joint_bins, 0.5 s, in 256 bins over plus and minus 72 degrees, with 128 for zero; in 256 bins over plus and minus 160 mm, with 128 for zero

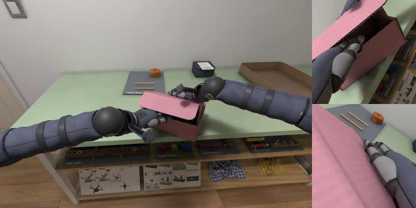R joints 90 42 -92 94 62 -50 57, 653 -130 853, 9 22 -97, 98 15 12, 29, tips 55 104 74, 27 143 97, 4 153 102, -18 145 97, -40 123 85. L joints 76 35 -79 117 45 -58 53, 518 -18 853, 16 -22 -96, -78 57 -26, 30, tips 56 -104 74, 27 -143 97, 4 -154 102, -18 -145 98, -40 -123 85. Torso joints 541. Base. Head -3 36. Camera 137 -4 1267, 80 -4 -59, -5 -100 0

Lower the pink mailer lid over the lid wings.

115 130 128 138 74 132 153 77 128 128 128 128 128 128 128 128 128 128 128 128 128 128 128 130 141 130 145 132 125 131 75 128 128 128 128 128 128 128 130 129 128 128 128 128 128 128 129 128 128 128 128 128
